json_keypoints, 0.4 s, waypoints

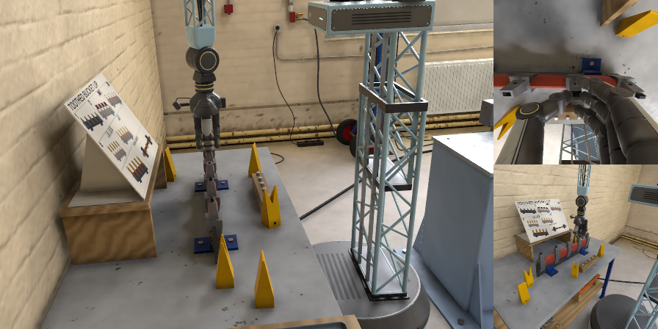R 540 133 189, 2 -5 -100, 6 -100 5, 11, tips 0 -17 176, 30 9 177, 0 16 178, -30 7 178. Camera 425 1503 660, -1 -93 -37, -100 2 -4
{"arm": {"points": [538.0, 138.2, 308.9, 539.1, 147.8, 188.3, 541.0, 117.3, 189.7], "thumb": [0.0, -17.5, 175.7], "index": [30.3, 9.0, 177.3], "middle": [0.0, 16.5, 178.4], "ring": [-30.3, 7.2, 177.7]}}

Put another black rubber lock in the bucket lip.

{"arm": {"points": [538.1, 138.3, 308.4, 539.1, 149.6, 187.8, 541.2, 115.7, 189.4], "thumb": [0.0, -19.7, 175.8], "index": [30.3, 11.0, 177.3], "middle": [0.0, 17.5, 178.5], "ring": [-30.3, 9.3, 177.7]}}
